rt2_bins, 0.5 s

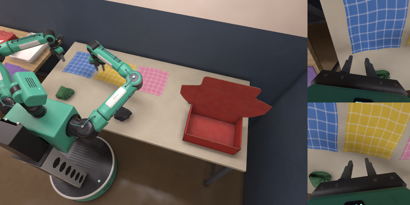R 574 -68 947, -1 1 -100, 29 -96 -1, 38. L 576 265 953, -1 -1 -100, -29 -96 1, 38. Base. Camera -249 -738 2019, 52 15 -84, 30 -95 1

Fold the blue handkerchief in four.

0 154 158 116 128 127 200 167 154 132 113 127 128 56 166 128 128 128
